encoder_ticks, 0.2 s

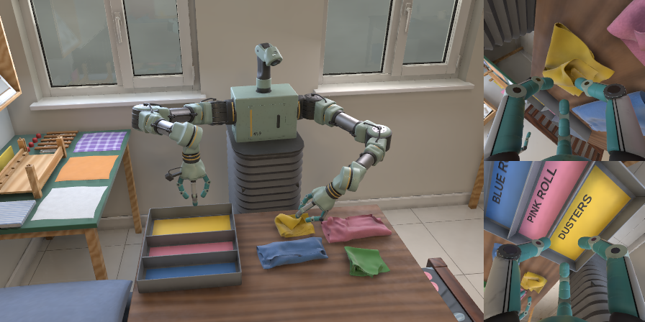R joints 113 54 -106 97 -113 112 5, 495 -336 188, 0 0 -100, -100 1 0, 50, tips 0 -33 146, 29 16 147, -28 17 147. L joints 86 33 -97 82 -76 81 78, 496 64 68, -30 -57 -77, 36 68 -64, 40, tips 0 28 147, 24 -14 146, -24 -14 147. Torso joints 241. Base. Camera 1727 -330 973, -88 12 -47, 14 99 -2
3336,2666,846,3152,763,3319,2107,50,0,-33,146,29,16,147,-28,17,147,3024,2420,950,2983,1181,2972,2930,40,0,28,147,24,-14,146,-24,-14,147,241,0,0,2048

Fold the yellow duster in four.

3336,2666,846,3152,763,3319,2107,50,0,-33,146,29,17,147,-28,17,147,3003,2416,950,2986,1178,2946,2946,40,0,28,147,24,-14,146,-24,-14,147,241,0,0,2048
